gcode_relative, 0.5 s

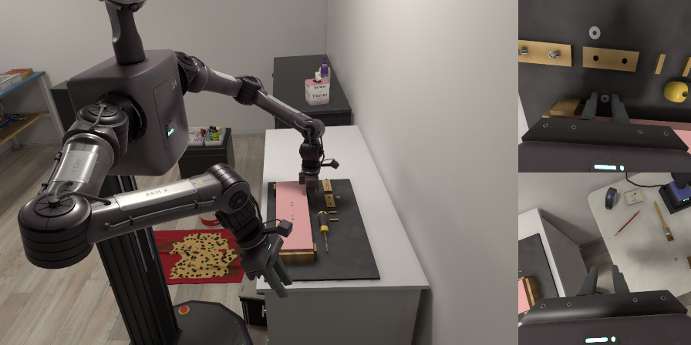R 454 -305 223, 45 -8 -89, -17 -99 0, 26. L 477 331 21, 0 0 -100, 13 -99 0, 25. Base. Camera 551 -907 863, -18 85 -50, 98 17 -7

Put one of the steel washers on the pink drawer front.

T2 G91 G1 X0.0 Y0.0 Z0.0 A0.0 B0.0 C0.0 S11.7
